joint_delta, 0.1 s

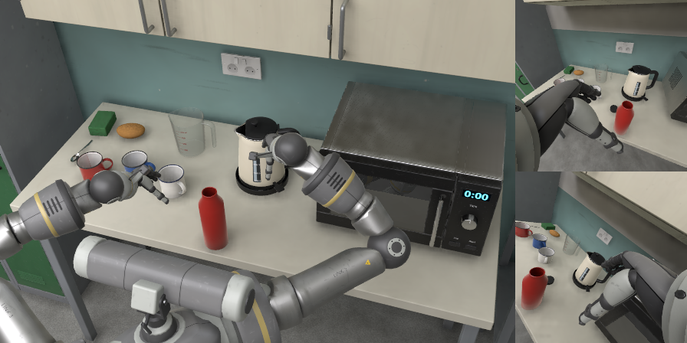R joints 75 96 -18 122 -96 84 -125, 480 -404 386, 29 13 -95, 89 -39 22, 81, tips 13 -10 103, 18 89 104, 3 90 105, -11 90 102, -24 88 86. L joints 131 23 -86 108 -100 59 -76, 538 -135 364, -8 -63 -77, -100 10 3, 81, tips 13 10 103, 18 -89 104, 3 -89 105, -11 -90 102, -24 -88 86. Torso joints 217. Camera -548 60 1368, 68 -29 -67, -43 -90 -5

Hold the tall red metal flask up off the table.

R464414495477413504478500 L441501486503426437538500
